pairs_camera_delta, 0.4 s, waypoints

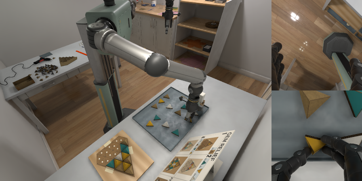R 356 179 912, 11 81 58, 73 -46 51, 19, tips 0 -19 145, 23 17 147, 0 18 147, -23 102 129. L 280 -542 1234, 7 73 68, -26 67 -70, 126, tips 0 76 145, 23 -74 147, 0 -74 147, -23 -74 147. Base. Camera 1653, -7 -73 -68

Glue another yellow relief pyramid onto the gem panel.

R: position x=-1 y=-6 z=-6 grip=-17 thumb thumb_x=+0 thumb_y=+5 thumb_z=-2 index index_x=+0 index_y=-4 index_z=-2 middle middle_x=+0 middle_y=-4 middle_z=-2 ring ring_x=+0 ring_y=-5 ring_z=+5 | L: position x=+0 y=+0 z=+0 | base forward=+0 left=+0 turn_left=+0.0
